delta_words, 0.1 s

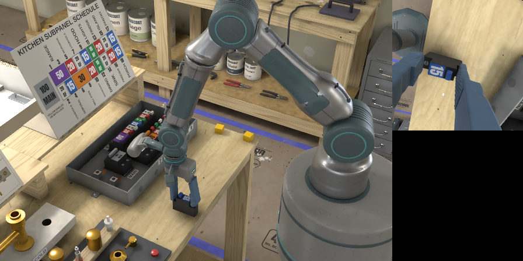R -63 1145 1140, 0 100 0, -89 0 46, 57. Base. Camera 2065, 0 62 79, 100 0 0

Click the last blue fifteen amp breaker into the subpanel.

R right 2 down 7 near 1 tipaway 0 B500500500
